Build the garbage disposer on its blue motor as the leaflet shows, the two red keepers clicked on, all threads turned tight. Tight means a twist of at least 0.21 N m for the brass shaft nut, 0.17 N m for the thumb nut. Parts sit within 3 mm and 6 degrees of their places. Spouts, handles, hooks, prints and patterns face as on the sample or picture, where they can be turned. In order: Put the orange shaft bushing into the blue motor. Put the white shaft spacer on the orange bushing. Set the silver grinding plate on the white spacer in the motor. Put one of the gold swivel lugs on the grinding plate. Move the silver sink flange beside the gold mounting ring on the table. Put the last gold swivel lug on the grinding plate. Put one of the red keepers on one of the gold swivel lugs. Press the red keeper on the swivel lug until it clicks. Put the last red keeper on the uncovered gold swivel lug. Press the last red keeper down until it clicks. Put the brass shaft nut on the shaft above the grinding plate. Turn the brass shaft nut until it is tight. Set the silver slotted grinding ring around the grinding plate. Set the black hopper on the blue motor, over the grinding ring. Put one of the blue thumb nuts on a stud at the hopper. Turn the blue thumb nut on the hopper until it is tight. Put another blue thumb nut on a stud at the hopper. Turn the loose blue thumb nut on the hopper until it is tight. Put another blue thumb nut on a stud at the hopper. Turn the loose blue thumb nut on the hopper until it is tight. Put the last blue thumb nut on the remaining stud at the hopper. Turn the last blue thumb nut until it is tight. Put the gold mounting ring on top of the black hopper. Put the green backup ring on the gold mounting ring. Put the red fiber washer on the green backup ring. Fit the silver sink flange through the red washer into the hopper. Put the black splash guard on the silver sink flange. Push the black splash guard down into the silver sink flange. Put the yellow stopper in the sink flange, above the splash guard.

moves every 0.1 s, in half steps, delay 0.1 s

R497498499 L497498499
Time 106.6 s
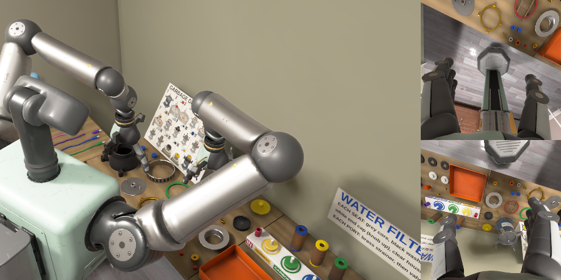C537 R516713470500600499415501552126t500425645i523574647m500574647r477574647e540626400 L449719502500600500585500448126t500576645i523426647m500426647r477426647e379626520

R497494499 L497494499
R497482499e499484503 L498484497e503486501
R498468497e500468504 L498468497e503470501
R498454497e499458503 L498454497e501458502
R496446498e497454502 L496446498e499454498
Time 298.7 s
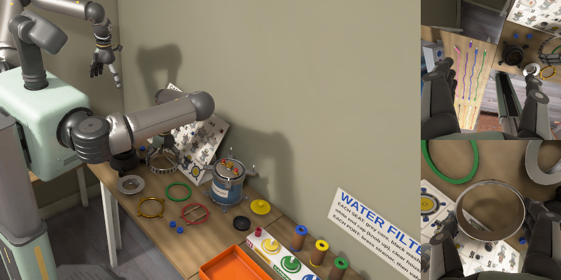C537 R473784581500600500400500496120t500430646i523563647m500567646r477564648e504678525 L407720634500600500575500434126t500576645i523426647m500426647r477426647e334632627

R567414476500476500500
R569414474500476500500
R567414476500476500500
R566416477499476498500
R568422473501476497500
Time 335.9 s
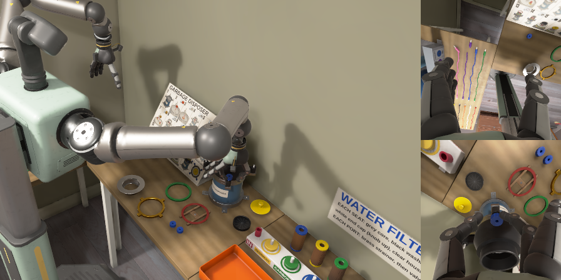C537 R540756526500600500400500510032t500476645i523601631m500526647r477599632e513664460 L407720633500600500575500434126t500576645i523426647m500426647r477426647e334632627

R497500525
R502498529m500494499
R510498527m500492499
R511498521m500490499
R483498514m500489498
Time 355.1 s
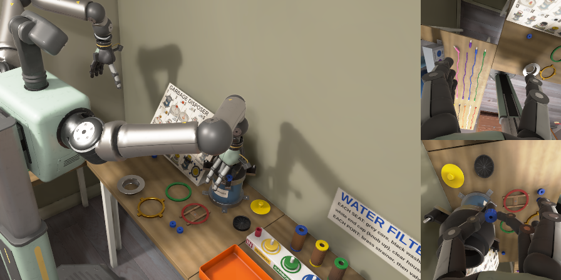C537 R537757529499600499419499441017t500481644i523586641m500517646r477585642e513662464 L407720633500600500575500434126t500576645i523426647m500426647r477426647e334632627

R497496499500538500500
R497496499500538500500
R497496499500536500500
R497496499500536500500
R497496499500538500500
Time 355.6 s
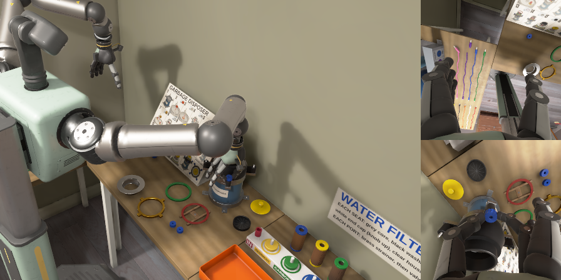C537 R537757529499600500404499472017t500482644i523580645m500517646r477579645e514664463 L408720633500600500575500434126t500576645i523426647m500426647r477426647e334632627

R497496499500538500500e500498504
R497496499500538500500
R496496500499536498500
R497496499500536500500
R497496499500538500500
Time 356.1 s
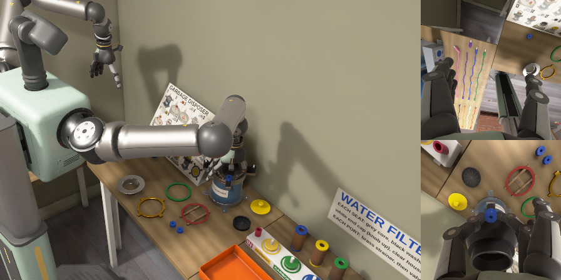C537 R537757529500600499400500507017t500481644i523580645m500516646r477579645e514664463 L408720633500600500575500434126t500576645i523426647m500426647r477426647e334632627

R497496499500538500500
R497496499500536500500
R497496499500536500500
R497496499500528500500
R498496501500514500500
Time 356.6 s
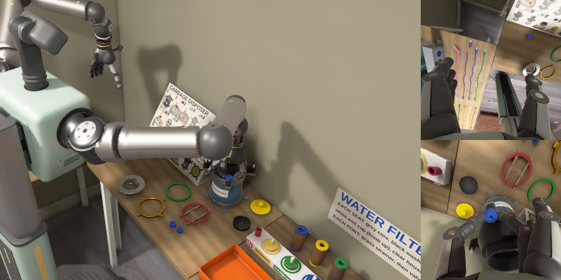C537 R537757529499600500408500540017t500482644i523580645m500517646r477579645e514666463 L408720633500600500575500434126t500576645i523426647m500426647r477426647e334632627

Re500492507
hold
hold
R497496499
R497496499499492498500t500511496m500482493
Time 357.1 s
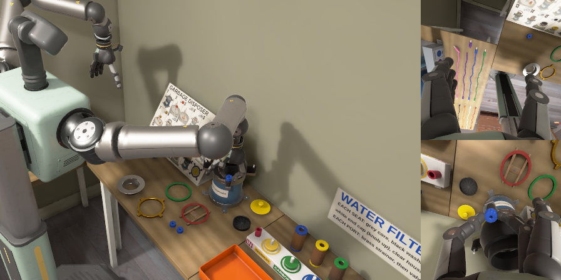C537 R537757529499600500410500543017t500482644i523580645m500517646r477579645e514665463 L407720633500600500575500434126t500576645i523426647m500426647r477426647e334632627

R497496499499478498500t500501500m500499500
R497496499502470499500t500499500m500501500
R497496499502466499500
R496498498500456500500t500499499m500500499
R496498498500440500500m500500499
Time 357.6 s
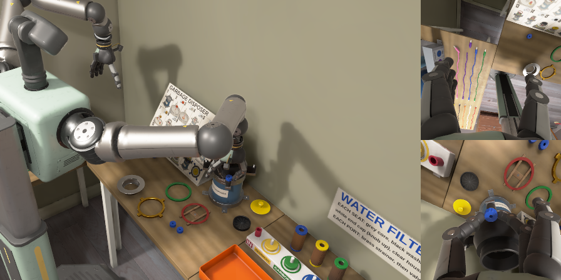C537 R538757529500600500402500520021t500480645i523580645m500519646r477579645e514665462 L407720633500600500575500434126t500576645i523426647m500426647r477426647e334632627

R497498499499428498500t500497500m500503500e499488510
R497498499499424498500t500497500m500503500
R497498499502422499500t500497500
R496498498502424499500t500499500i500504498r500504498
R496498498500442500500i500513492r500513492
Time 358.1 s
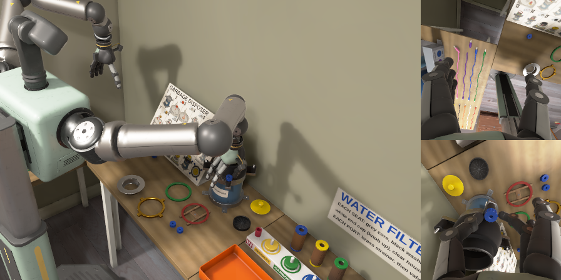C537 R537757529500600500411500454027t500477644i523580645m500522646r477579645e513663463 L407720633500600500575500434126t500576645i523426647m500426647r477426647e334632627

R499498498500472500500t500499500i500517489r500517489
Ri500516489r500516489
Ri500511492m500501501r500512491
Ri500507495r500507495
Ri500504497r500505496
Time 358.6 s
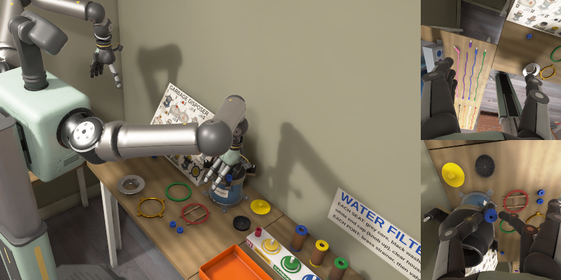C537 R538757529500600500422500438029t500476644i523599632m500522647r477598632e513663463 L407720633500600500575500434126t500576645i523426647m500426647r477426647e334632627

Ri500502498
R496496498
Rr500501499
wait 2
Rt500502501m500495500
Rt500504501m500494500
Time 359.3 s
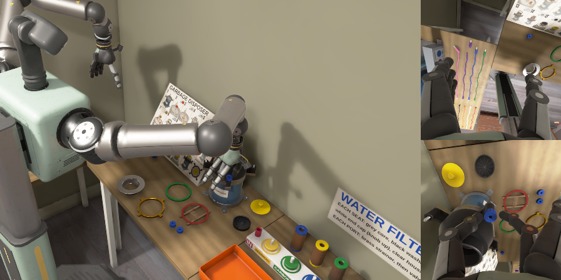C537 R537757529500600500422500438030t500476644i523602629m500523647r477602629e513663463 L407720633500600500575500434126t500576645i523426647m500426647r477426647e334632627

Rm500494499
Rt500505500m500494500
Rt500506500
Rt500505498i500499501m500492497r500499501
Rt500513495i500495505m500480491r500496503
Rt500518492i500494505m500472486r500494505
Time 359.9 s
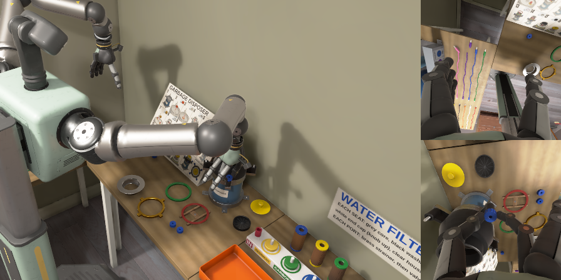C537 R537757529500600500422500438019t500480645i523602629m500517647r477602629e513663463 L407720633500600500575500434126t500576645i523426647m500426647r477426647e334632627

Rt500516493i500494505m500476488r500494505
Rt500516494i500494505m500476489r500494505
Ri500494505r500494505
Ri500493505r500493505
R497496499500508500500r500493504e500494507
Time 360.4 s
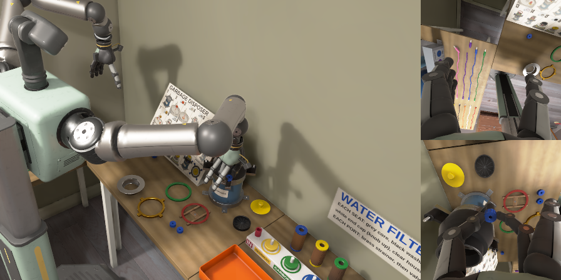C537 R537757529500600500421500438017t500481645i523593637m500516646r477593637e513663463 L407720633500600500575500434126t500576645i523426647m500426647r477426647e334632627

R497496499500522500500r500493504e500494507
R496498500500532500500i500497502r500493504
R496498500500536500500i500496502r500493504
R497496499500538500500r500493504
R497496499500538500500
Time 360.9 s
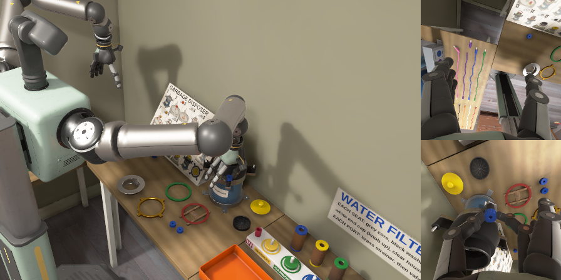C537 R537757529500600500409500459017t500481645i523586641m500516646r477583643e513663463 L408720633500600500575500434126t500576645i523426647m500426647r477426647e334632627

R497496499500538500500i500496502r500496502
R497496499500538500500
R497498499500534500500i500496502
R497496499500522500500
R497496499500516500500i500497501
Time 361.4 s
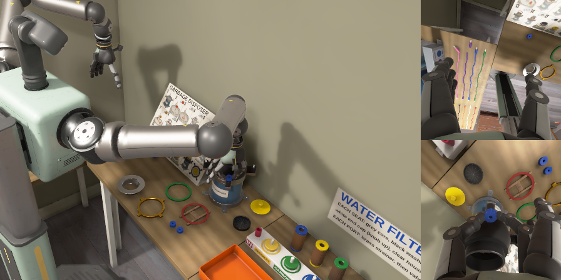C537 R537757529500600500401500490017t500481645i523582644m500516646r477578645e514664462 L407720633500600500575500434126t500576645i523426647m500426647r477426647e334632627

R497498499500514500500
R497496499500514500500i500497501
R497496499500514500500
R497498499500514500500
R497496499499512498500
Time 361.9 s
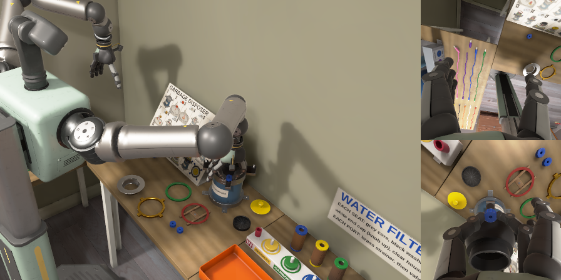C537 R537757529499600500400499502017t500481645i523578645m500516646r477578645e514665462 L407720633500600500575500434126t500576645i523426647m500426647r477426647e334632627

R497496499499512498500e500492507
R497498499500514500500
R497498499500496500500
hold
hold
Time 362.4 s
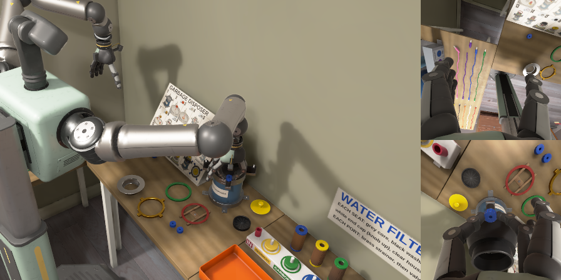C537 R537757529500600499400500505017t500481645i523578645m500516646r477578645e514664463 L407720633500600500575500434126t500576645i523426647m500426647r477426647e334632627

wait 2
Rt500510497m500485495
Rt500502499m500497499
Rt500499500m500501500
hold
Rt500499500
Rm500501500
Rt500496500m500504500
Rt500495499m500504499
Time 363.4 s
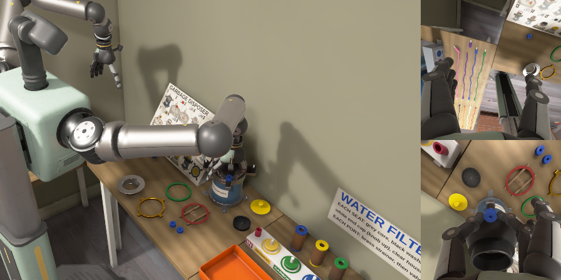C537 R537757529500600499400500505022t500479645i523578645m500518647r477578645e514664463 L407720633500600500575500434126t500576645i523426647m500426647r477426647e334632627

hold
Rt500499500i500512494m500502500r500512494
Ri500517491r500518489
Ri500518489r500517489
Ri500512492r500513490
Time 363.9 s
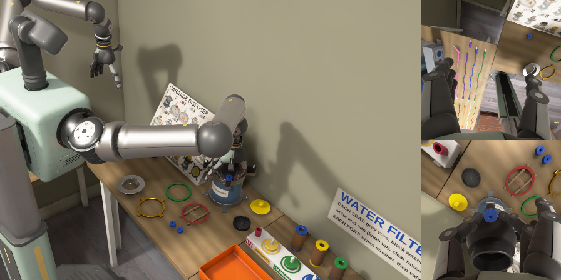C537 R537757529500600499400500505030t500475645i523587641m500522646r477587641e514664463 L407720633500600500575500434126t500576645i523426647m500426647r477426647e334632627

Ri500508493r500509493
Ri500508493r500506495
R497492499t500498500m500503500
R497476499t500497500i500504496m500504500
R492466495i500504497r500501499
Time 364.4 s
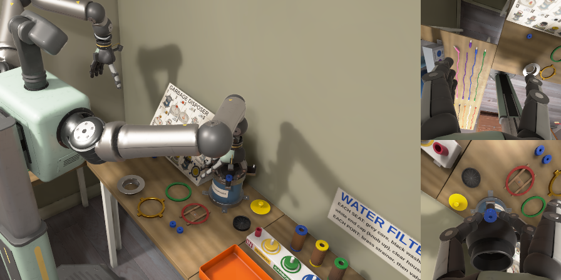C537 R537756529500600499400500505031t500475645i523600631m500524647r477602630e513663463 L407720633500600500575500434126t500576645i523426647m500426647r477426647e334632627

R482464490500498500500
R465470482500494500500
R439472472500490500500t500499500i500501499
R417482468500488500500
R406506473500486500500
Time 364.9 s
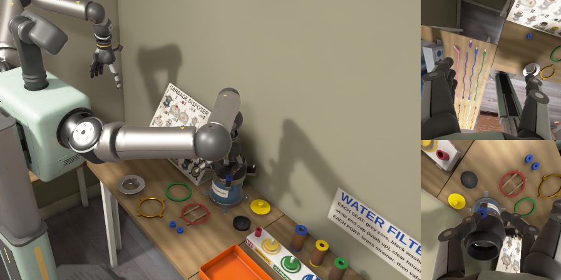C537 R530749526500600500400500501036t500472645i523603629m500526647r477602629e512663456 L408720633500600500575500434126t500576645i523426647m500426647r477426647e334632627

R406534480500484500500
R419560481498484501500
R430578476498484501500
R440584465500484500500
R448582453503484501500e492534472
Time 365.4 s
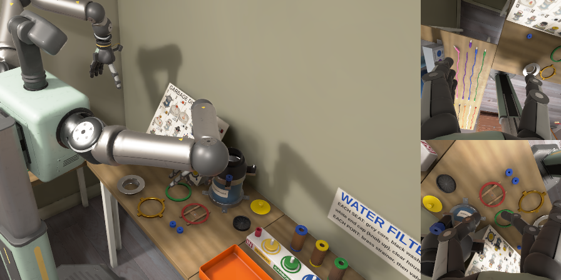C537 R508760519500600499401500486037t500472645i523603629m500526647r477602629e511670450 L407720633500600500575500434126t500576645i523426647m500426647r477426647e334632627

R450582442501484502500e488540460
R455576441500486500500e487552458
R460576442500488500500e482552454
R471566452502492499500e481538463
R483552470e491526482 Le504504500
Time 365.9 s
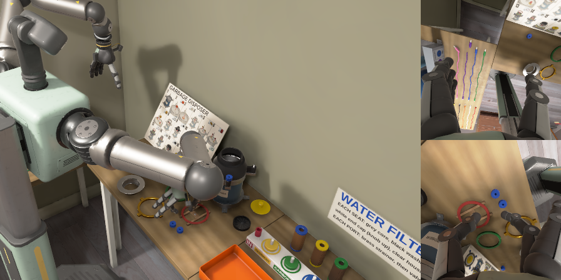C537 R495782505500600500404500473037t500472645i523603629m500526647r477602629e508682439 L407720633500600500575500434126t500576645i523426647m500426647r477426647e334632627

R491534487e496514498
Re501504502
R498502501
hold
hold
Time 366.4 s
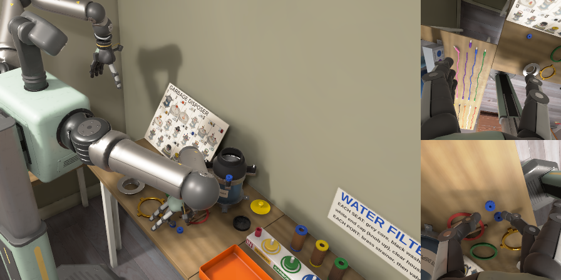C537 R493790501500600500404500471037t500472645i523603629m500526647r477602629e506685436 L408720633500600500575500434126t500576645i523426647m500426647r477426647e334633627

R500514500
R500530500498500501500
R498538501e507516519
R498536501
R497532499
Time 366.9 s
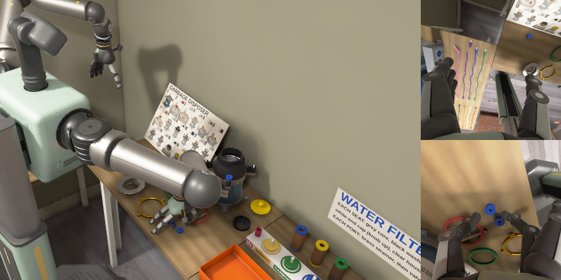C537 R493797501500600499404499471037t500472645i523603629m500526647r477602629e508688440 L408720633500600500575500434126t500576645i523426647m500426647r477426647e334632627

R500524500
R499514498
hold
hold
hold
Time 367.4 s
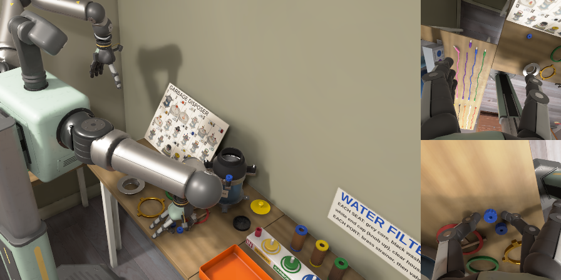C537 R493801501500600500404500471037t500472645i523603629m500526647r477602629e508689441 L407720633500600500575500434126t500576645i523426647m500426647r477426647e334632627

Rt500504500m500496500
Rt500507500m500493500
Rt500510500m500490500
Rt500502499m500497499
Rt500506499i500497502m500492498r500497503
Rt500502500i500500499m500498500r500501500
Ri500501499m500500501
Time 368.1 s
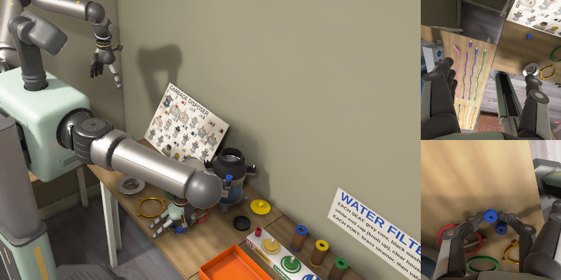C537 R493801501500600500404500471022t500479645i523602630m500519646r477602629e508689441 L407720633500600500575500434126t500576645i523426647m500426647r477426647e334632627

Rt500502499i500501499m500497499r500500499
Rt500505498i500499502m500491496r500497502
Rt500507497i500494505m500487495r500494505
Ri500494505r500494505
Rt500508498i500494505m500488496r500495504
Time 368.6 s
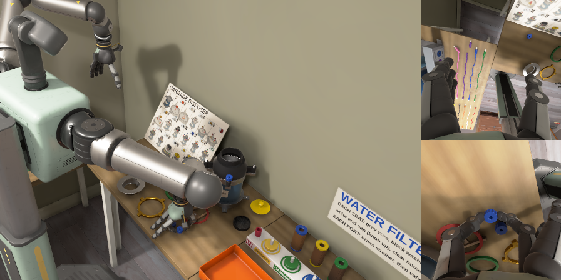C537 R493801501500600500404500471019t500481644i523599632m500517646r477595636e508689441 L407720633500600500575500434126t500576645i523426647m500426647r477426647e334632627

Ri500494505r500496503
Ri500493505
Ri500493505r500497502
R497488499i500493504
R497472499i500493504
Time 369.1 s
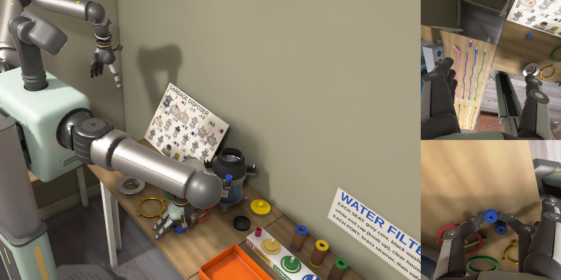C537 R493801501500600500404500471018t500481645i523590639m500517646r477590640e508689441 L407720633500600500575500434126t500576645i523426647m500426647r477426647e334632627

R502454506i500493504r500499500
R509440518i500493504r500499501
R516430535r500498501
R526426555r500496502
R530424569r500498501
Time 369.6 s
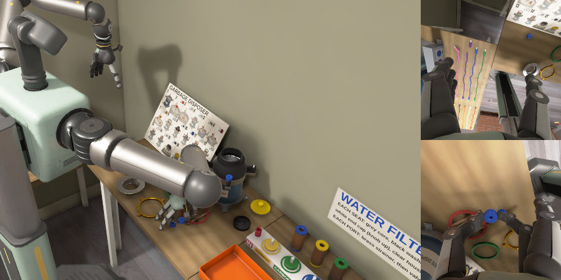C537 R496787507500600500404500471018t500481645i523581644m500517646r477587641e509685443 L407720633500600500575500434126t500576645i523426647m500426647r477426647e334632627

R530422576500502500500r500497501e526464566 Le503500501
R528422577500504500500i500499500r500497502e523454573
R525422576500506500500e519442574
R524422577500506500500i500499500r500497502e512426578
R524422575500506500500i500498500r500499500e504422576
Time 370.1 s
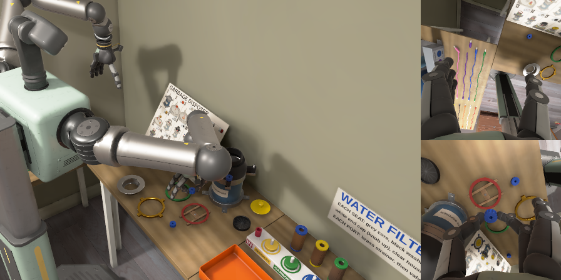C537 R504768525500600500403500474018t500481645i523579645m500517646r477583643e514675457 L408720633500600500575500434126t500576645i523426647m500426647r477426647e334632627

R525422576500508500500e497422576
R527424578500508500500e494436575
R531430578500506500500r500498501e488438577
R538436580500508500500e483442580
R549448580500508500500e482456583
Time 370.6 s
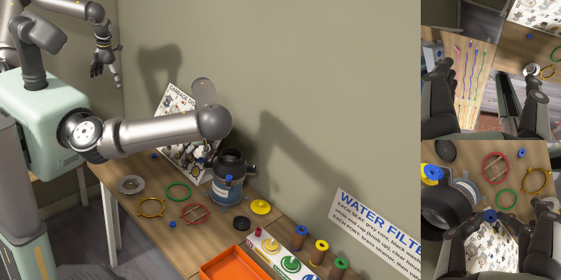C537 R512748546500600499402499481018t500481645i523577645m500517646r477582644e513656476 L407720633500600500575500434126t500576645i523426647m500426647r477426647e334632627

R559466581500508500500
R571488578502508499500
R579510571502506499500
R578526559502506499500
R571538547502506499500
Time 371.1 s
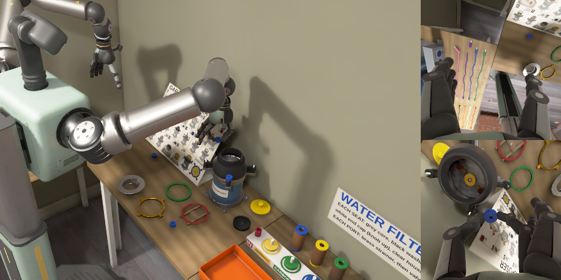C537 R529742568499600499401499488018t500481645i523577645m500517646r477579645e509651499 L407720634500600500575500434126t500576645i523426647m500426647r477426647e334632627

R554540532501506497500
R530536517501504497500
R511524502
R503510498
hold
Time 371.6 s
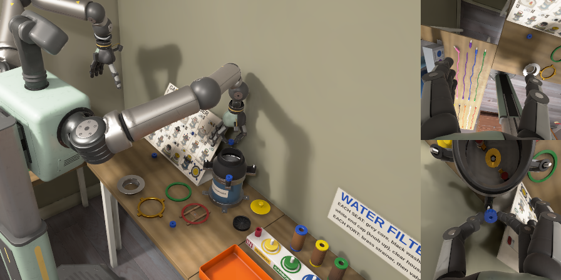C537 R542751576500600499400500492018t500481645i523577645m500517646r477579645e507659512 L407720634500600500575500434126t500576645i523426647m500426647r477426647e334632627

hold
hold
R499502498
R501504497
R501506497503500501500
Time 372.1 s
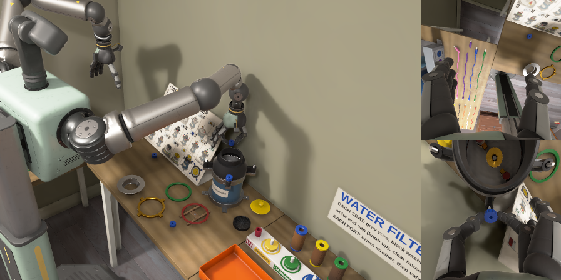C537 R542752576500600500400500492018t500481645i523577645m500517646r477579645e507659512 L407720634500600500575500434126t500576645i523426647m500426647r477426647e334632627

R501506497
R501508497
R501508497
R499510498
R499508498
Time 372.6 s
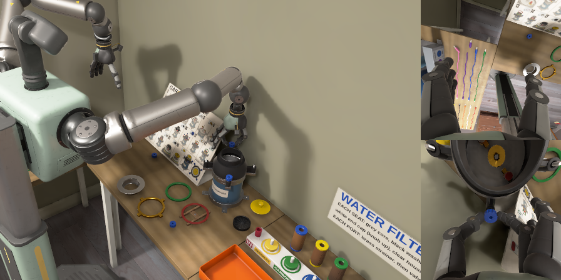C537 R543755576500600501400500492018t500481645i523577645m500517646r477579645e508661512 L407720633500600500575500434126t500576645i523426647m500426647r477426647e334632627

R499508498
R499508498
hold
R498500497
hold
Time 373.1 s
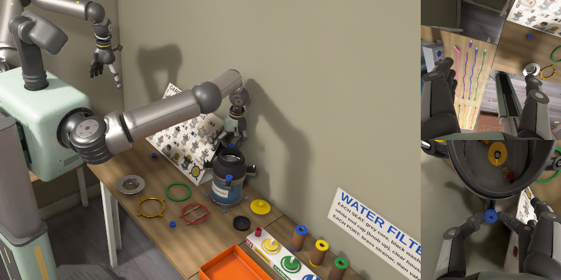C537 R543757576500600501400500492018t500481645i523577645m500517646r477579645e508662512 L407720634500600500575500434126t500576645i523426647m500426647r477426647e334632627

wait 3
R500500496
hold
hold
Rt500505498m500491497
Rt500502499m500497499
Rt500499500m500501500
hold
Rt500499500
Rt500499500m500501500
R498498497t500496500i500503499m500503500r500503499
hold
Ri500504498r500503498
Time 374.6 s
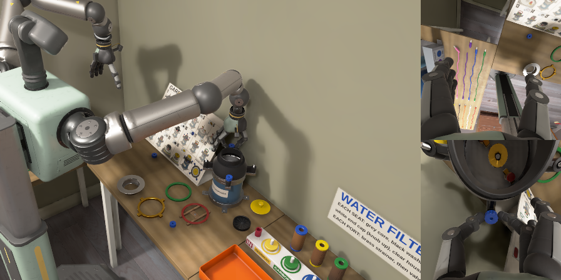C537 R543757576500600501400500492024t500479645i523577645m500520646r477580645e508662512 L407720633500600500575500434126t500576645i523426647m500426647r477426647e334632627

Ri500512494r500509494
Ri500517490r500514491
Rr500516489
Ri500512492r500511491
Ri500508494
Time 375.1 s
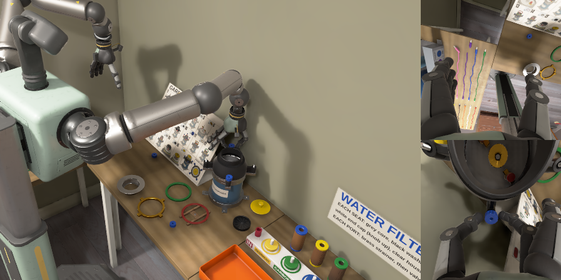C537 R543757576500600501400500492028t500476645i523594636m500522646r477595636e508662512 L407720633500600500575500434126t500576645i523426647m500426647r477426647e334632627

Ri500506495r500504497
hold
hold
R496496498512504500500r500504496
R496494498523508502500r500504496
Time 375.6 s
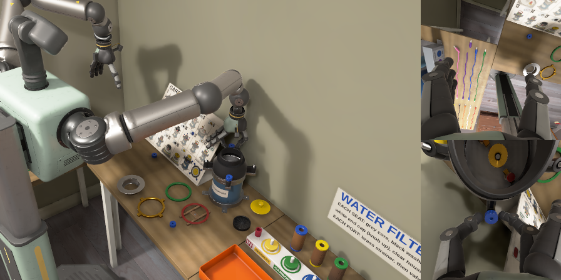C537 R543757576500600501400500492028t500476645i523602630m500522646r477599633e508662512 L407720633500600500575500434126t500576645i523426647m500426647r477426647e334632627

R498494494527508502500
R500496493529508500500
R498496494529508500500
R497498492526508500500
R498498478517504501500
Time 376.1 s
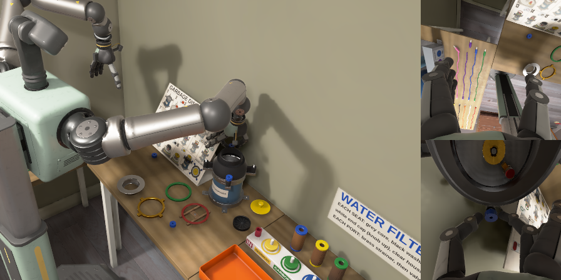C537 R543756576500597524400500499028t500476645i523602629m500522646r477599633e515665491 L407720633500600500575500434126t500576645i523426647m500426647r477426647e334632627

R498498463
R499496472
R497498488
hold
hold
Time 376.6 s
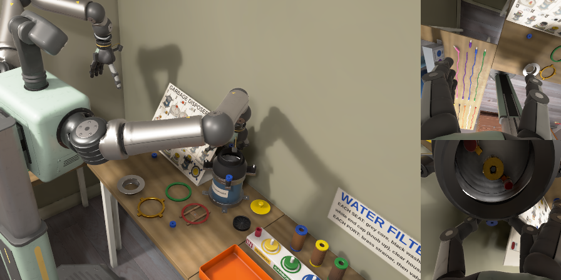C537 R542756570500595532400500501028t500476645i523602629m500522646r477599633e516667480 L407720633500600500575500434126t500576645i523426647m500426647r477426647e334632627

hold
hold
R497496499
R498496501
hold
hold
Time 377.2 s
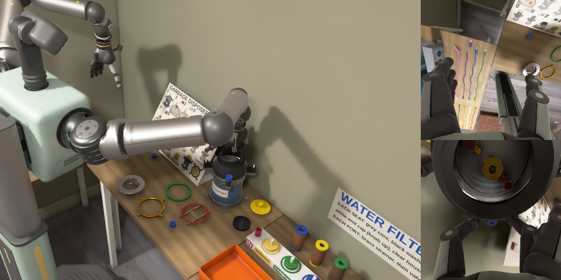C537 R542756571500595531400499501028t500476645i523602629m500522646r477599633e516667480 L407720633500600500575500434126t500576645i523426647m500426647r477426647e334632627

hold
Rt500503500m500497500
Rt500505500m500496500
Rm500496500
Rt500501500m500499500
Rt500504499i500498502m500494498r500503498
Rt500501500i500501500m500499500r500504496
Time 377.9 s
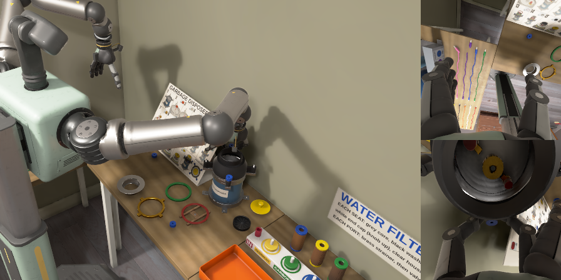C537 R542756571500595531400499501021t500480645i523602629m500519646r477599633e516667480 L407720633500600500575500434126t500576645i523426647m500426647r477426647e334632627

Rm500499500
Rt500504499i500499501m500495499r500500499
Rt500499500i500500499m500501500r500501499
Rt500503499i500499500m500496499r500500501
Rt500499501i500502498m500502501r500502499
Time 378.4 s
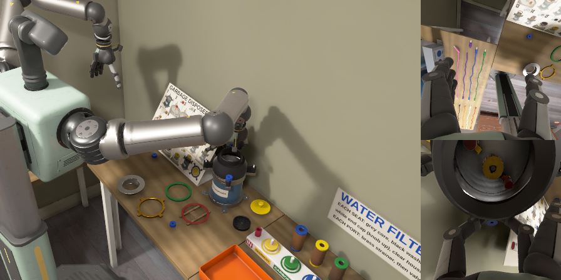C537 R542756571500595531400499501015t500482644i523600632m500515645r477602629e516667480 L407720633500600500575500434126t500576645i523426647m500426647r477426647e334632627

hold
Ri500504496
R504498502500502500500i500504496
R515498509500506500500
R513498516500506500500
